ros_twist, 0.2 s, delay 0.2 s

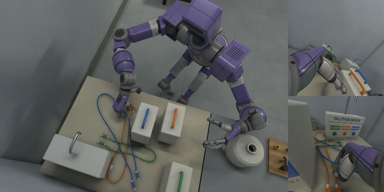R 634 -40 821, 4 42 -91, 100 -8 1, 0, tips 17 36 106, 19 53 108, 6 45 63, -10 43 56. L 465 330 1024, 44 -85 -28, -90 -43 -11, 96, tips 15 12 123, 21 -106 124, 4 -106 125, -13 -107 122. Base. Camera 839 228 1840, -33 -25 -91, -69 72 5

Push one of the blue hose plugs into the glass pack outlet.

right_twist: {linear: {x: 0.001, y: -0.001, z: 0.004}, angular: {x: 0.00, y: 0.00, z: 0.00}}
right_gripper: {position: 0.000}
right_thumb: {thumb_x: 0.000, thumb_y: 0.000, thumb_z: 0.000}
right_index: {index_x: 0.000, index_y: 0.000, index_z: 0.000}
right_middle: {middle_x: 0.000, middle_y: 0.000, middle_z: 0.000}
right_ring: {ring_x: 0.000, ring_y: 0.000, ring_z: 0.000}
left_twist: {linear: {x: 0.000, y: 0.000, z: 0.000}, angular: {x: 0.00, y: 0.00, z: 0.00}}
left_gripper: {position: 0.096}
left_thumb: {thumb_x: 0.000, thumb_y: 0.000, thumb_z: 0.000}
left_index: {index_x: 0.000, index_y: 0.000, index_z: 0.000}
left_middle: {middle_x: 0.000, middle_y: 0.000, middle_z: 0.000}
left_ring: {ring_x: 0.000, ring_y: 0.000, ring_z: 0.000}
cmd_vel: {linear: {x: 0.000, y: 0.000}, angular: {z: 0.00}}
